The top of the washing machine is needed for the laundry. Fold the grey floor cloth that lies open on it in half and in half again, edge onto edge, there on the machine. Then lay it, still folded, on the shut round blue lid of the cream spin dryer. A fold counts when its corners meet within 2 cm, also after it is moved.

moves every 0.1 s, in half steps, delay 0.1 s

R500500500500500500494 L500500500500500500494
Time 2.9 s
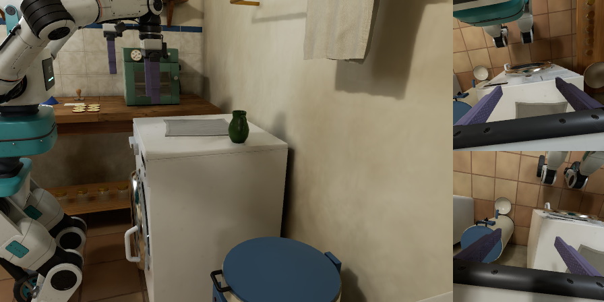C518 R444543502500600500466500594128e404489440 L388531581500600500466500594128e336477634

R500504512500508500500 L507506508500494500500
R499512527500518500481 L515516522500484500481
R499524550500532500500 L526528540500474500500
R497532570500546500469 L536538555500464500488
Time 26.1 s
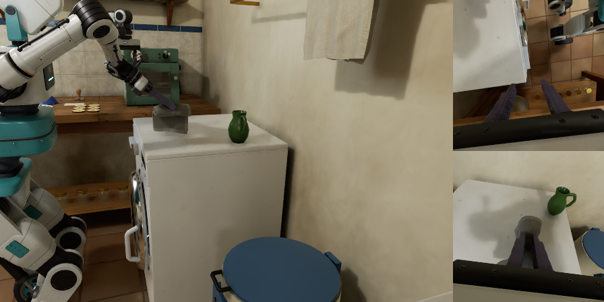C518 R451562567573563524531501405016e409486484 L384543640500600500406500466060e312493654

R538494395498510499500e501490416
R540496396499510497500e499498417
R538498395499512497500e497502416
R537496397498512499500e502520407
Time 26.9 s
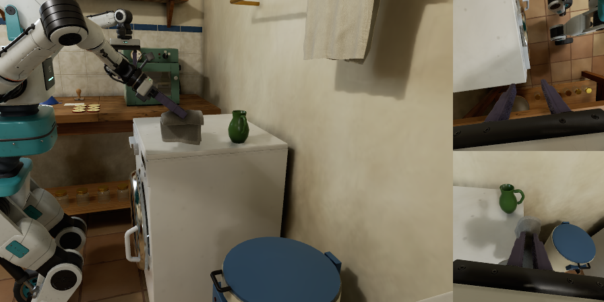C518 R468560522577562514518500402016e408495441 L384543640500600500406500466060e312493654

R554504404501512498500
R563510412499512497500e484552438
R573516419499512497500e490546460
R581522429499512497500
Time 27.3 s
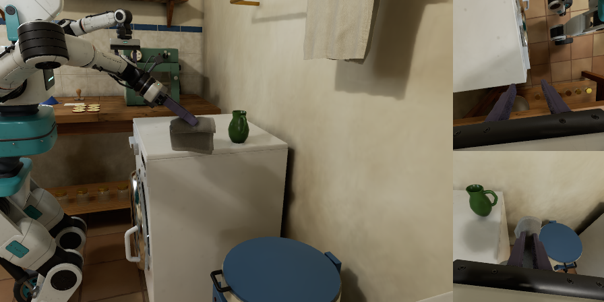C518 R481562502579561508510500401016e405506427 L384543640500600500406500466060e312493654

R587526439499512497500
R589530447499512497500
R594532452500512496500
R594532455500512496500e524514527
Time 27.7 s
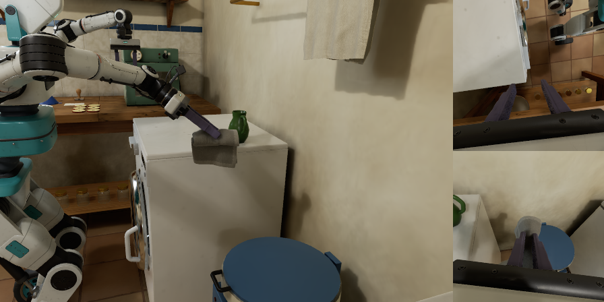C518 R501569489580560501502499400016e407511427 L384543640500600500406500466060e312493654

R594532456501512498500e526520531
R594532456501512498500e526530531
R593536454500512496500
R588536453500512496500
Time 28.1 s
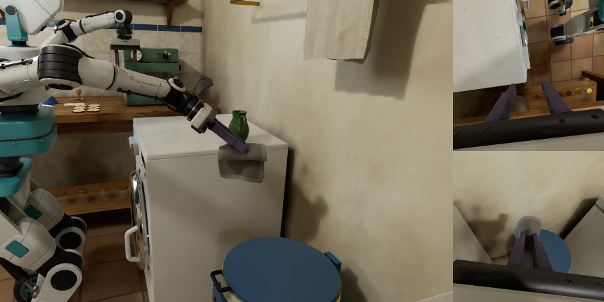C518 R519575480580559495494500400016e411515432 L384543640500600500406500466060e312493654

R578538455501510498500
R569540454501506498500
R559546453501504498500
R549548454501504498500
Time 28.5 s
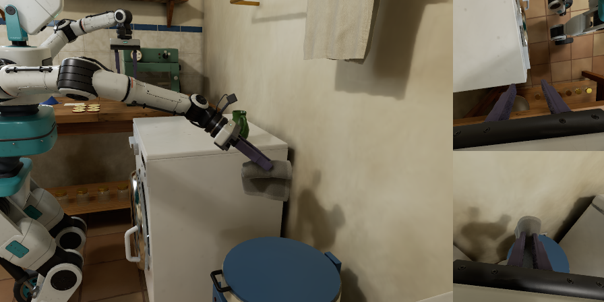C518 R537586467581558490488500401016e418524443 L384543640500600500406500466060e312493654

R537538463
R524526474501502498500
R511514488
hold
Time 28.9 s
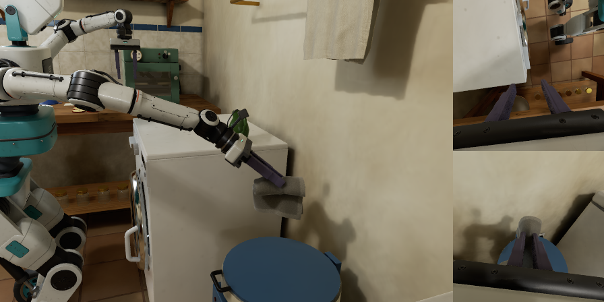C518 R543592461581558489487500401016e419530447 L384543640500600500406500466060e312493654

hold
R501498503
R501498503500502500500
hold
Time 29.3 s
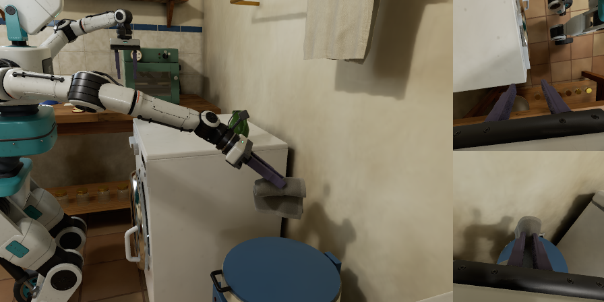C518 R543592461581558489487500401016e420530447 L384543640500600500406500466060e312493654

hold
hold
hold
R500506500 L500504500
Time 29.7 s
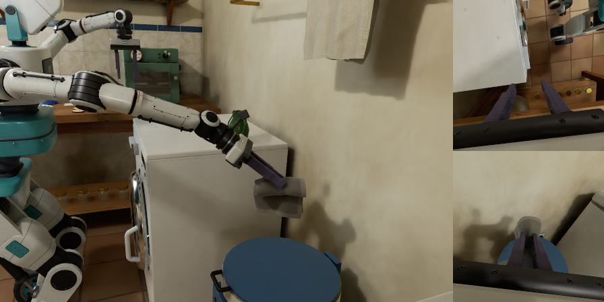C518 R543592461581558489486500401016e420530447 L384543640500600500406500466060e312493654

R500516500e501510503 L500516500e498514499
R500530500e501526503 L500532500e498532499
R500542500e500540500 L500544500e498542499
R501552498e501548503 L500552500e497546501
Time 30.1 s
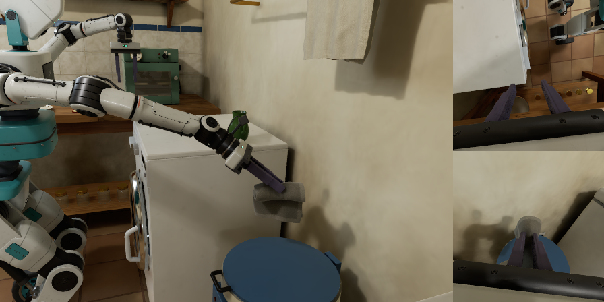C518 R543598461581558489486500401016e420536448 L384549640500600500406500466060e312499654

R501554498e501550503 L500552500e498548503
R500544500e500544500 L500544500e499544502
R500540500e500540500 L500540500e500542500
R500542500e500542500 L500540500e500542500
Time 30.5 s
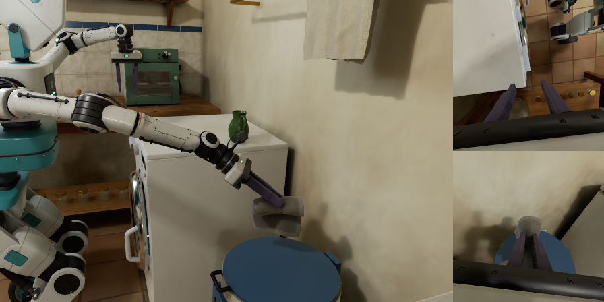C518 R543609461581558489486500401016e420546448 L384560640500600500406500466060e312509654

R500540500e500540500 L502540501e500540500
R501538498e500538500 L500538500e498540499
R501538498e500540500 L500540500e498542499
R500538500e500540500 L500540500e498542499
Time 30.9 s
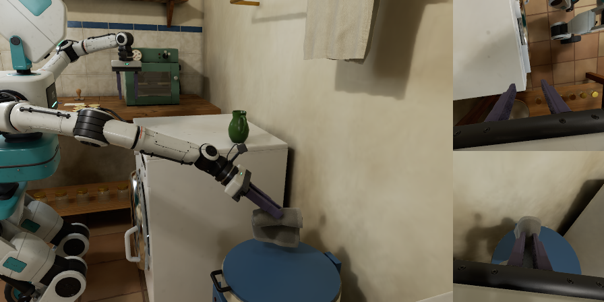C518 R543618461581558489486500401016e420555448 L384569640500600500406500466060e312518654

R500530500e499536497 L500532500e501538498
R500516500 L500516500e501524498
R500506500 Le500508500
hold
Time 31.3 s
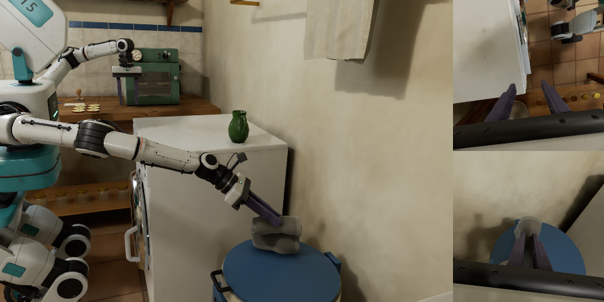C518 R543622461581558489486500401016e420560448 L384573640500600500406500466060e312523654

hold
hold
hold
hold
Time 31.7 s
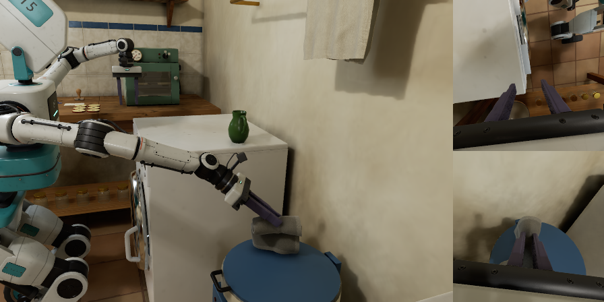C518 R543622461581558489486500401016e420560448 L384573640500600500406500466060e312523654

R497514496
R493528492
R490544481500500500500
R488550473
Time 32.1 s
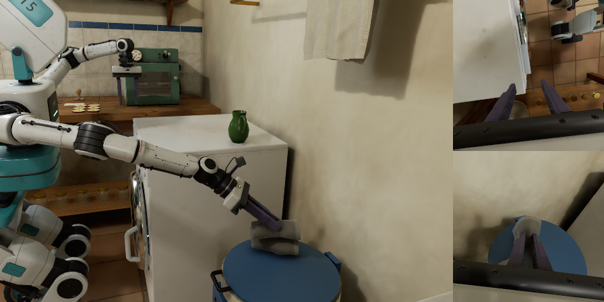C518 R541628459581558489487500401016e419562447 L384573640500600500406500466060e312523654

R489550462
R492542454500500500500
R493536448
R493534448
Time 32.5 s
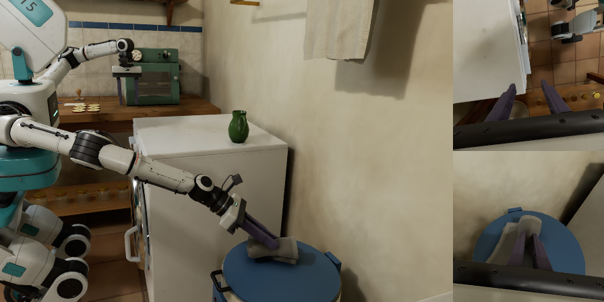C518 R539637450581558490487500401016e417567443 L384573640500600500406500466060e312523654

R495532456
R497526461
R495520468
R495516476499500502540
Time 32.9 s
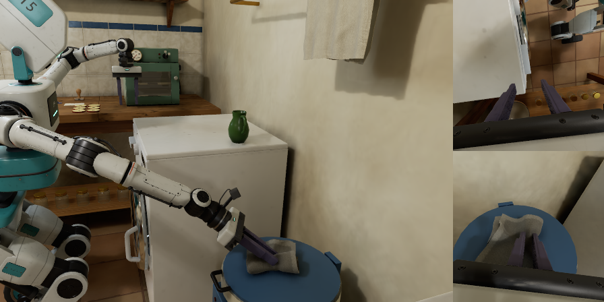C518 R539642442582557491488501401016e416571441 L384573640500600500406500466060e312523654

R496516486497500501540
R495516493497502501540
R497514498498502503535
hold
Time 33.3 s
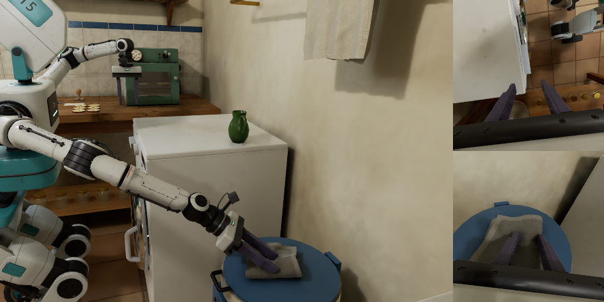C518 R538642439582556489487500401059e416571441 L384573640500600500406500466060e312523654

hold
hold
hold
R495498509
R492482509
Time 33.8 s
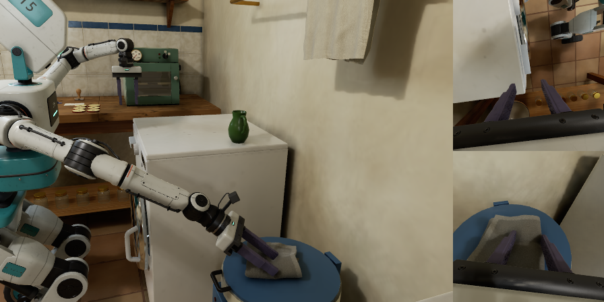C518 R538642439582557489487500401060e416571440 L384573640500600500406500466060e312523654

R487462507
R481442505
R467428506 L498500499
R455422507
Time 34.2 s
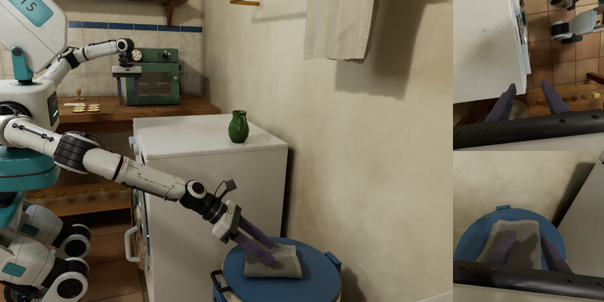C518 R533631441581557489487500401060e411563431 L384573640499600500406500466060e312523654

R449418506
R448422507
R458438506
R470456504
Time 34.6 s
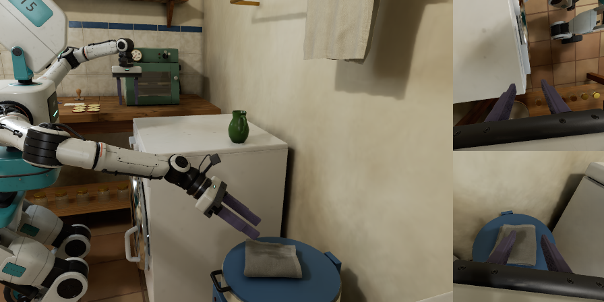C518 R523614442581557489487500401060e402556419 L384573640500600500406500466060e312523654

R485478503
R495492502
hold
hold
R513518501
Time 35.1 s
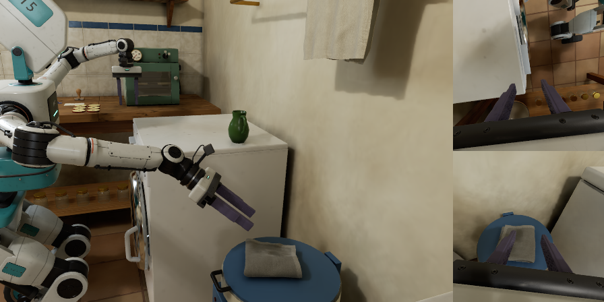C518 R521611442581557489487500401060e400555417 L384573640500600500406500466060e312523654

R527538501
R541558500e536510541
R552570502500500500497
R556578502
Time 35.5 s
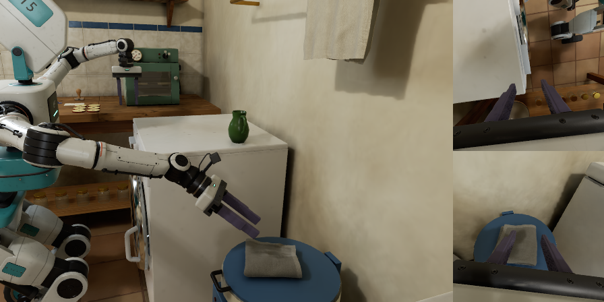C518 R528620442581558489487500401060e408558425 L384573640500600500406500466060e312523654

R555580501
R541572500501500498500
R528564500
R517552498
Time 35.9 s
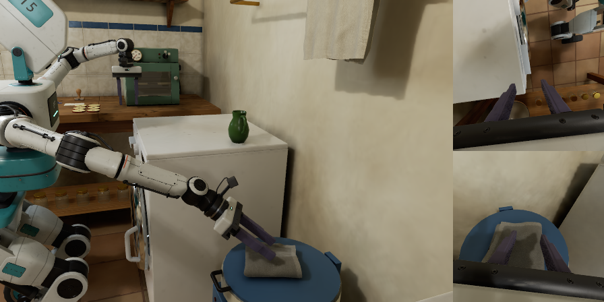C518 R537635443581558490487500401057e415566436 L384573640500600500406500466060e312523654

R507540499
R503526499
R501522498499500502490
R498524499499500502490
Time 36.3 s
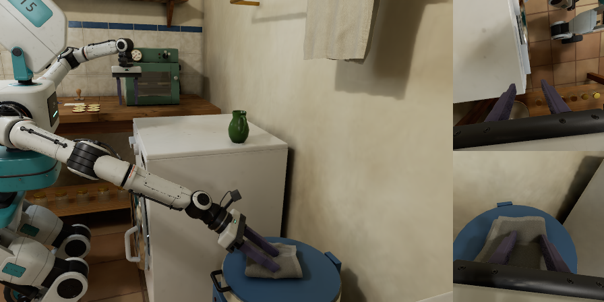C518 R540643442582556490487501401057e417573444 L383573640500600500406500466060e312523654

R497522498499500502490
R496522495
R494522494499500506490
R492522493499500506490
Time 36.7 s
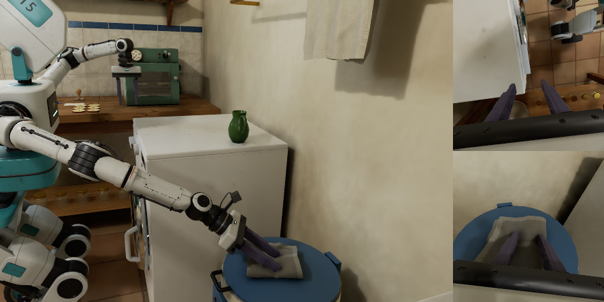C518 R540643442583555490488501401047e417574444 L383573640500600500406500466060e312523654

R493522496498500503490
R491522495498502503490
R491522495499502506490
R492522493499500506490
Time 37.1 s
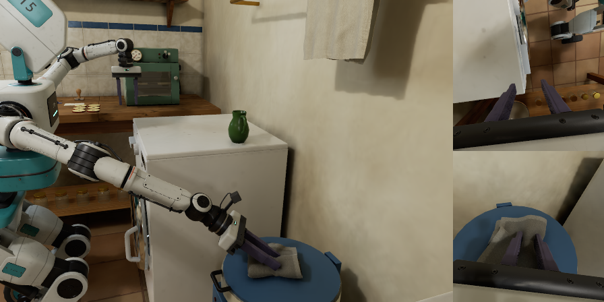C518 R540643442583555490488501401030e417574443 L383573640500600500406500466060e312523654

R494520494497500505490
R492522493498500503490
R492522493500500504490
R492522493499502506490
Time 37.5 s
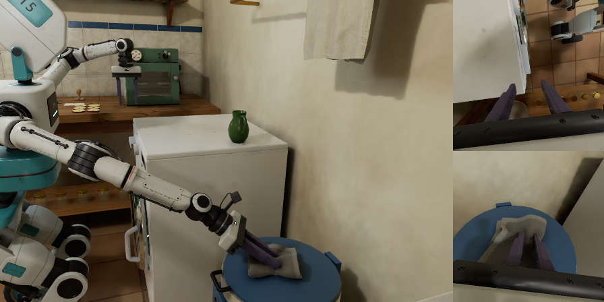C518 R540643441583555491488501401020e417574443 L383573640500600500406500466060e312523654

R491522495497502505490
R491522495497500505490
R492522493500500504490
hold
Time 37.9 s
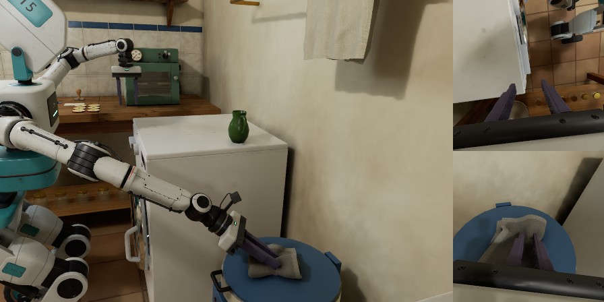C518 R540643441583556491488501401019e417574443 L383573640500600500406500466060e312523654

hold
R489510499497502505500
R486494504
R489468515
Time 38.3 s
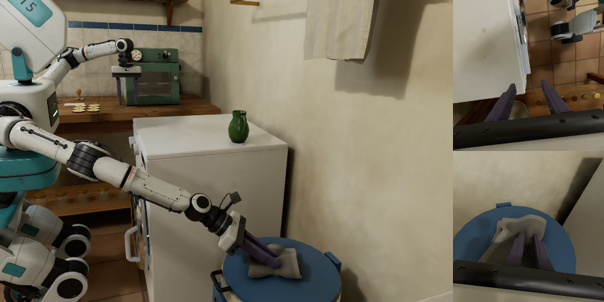C518 R539642441582556490487500401018e416572441 L383573640500600500406500466060e312523654

R497440526e498452483
R501428535
R502432540
R504442550
